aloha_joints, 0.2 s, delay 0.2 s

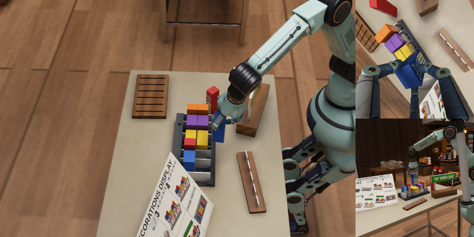R joints -40 20 89 -23 65 -65, 442 276 243, 20 -19 -96, -38 89 -25, 42, tips 0 -37 146, 12 7 145, -32 18 146. Torso joints 281. Base. Camera 494 1274 1389, 7 -65 -75, -100 -8 -2
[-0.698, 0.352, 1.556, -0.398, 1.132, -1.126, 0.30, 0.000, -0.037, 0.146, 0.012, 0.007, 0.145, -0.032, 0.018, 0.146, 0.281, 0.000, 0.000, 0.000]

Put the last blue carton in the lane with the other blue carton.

[-0.728, 0.586, 1.343, -0.415, 1.126, -1.180, 0.19, 0.000, -0.028, 0.143, 0.006, 0.004, 0.142, -0.021, 0.008, 0.142, 0.281, 0.000, 0.000, 0.000]
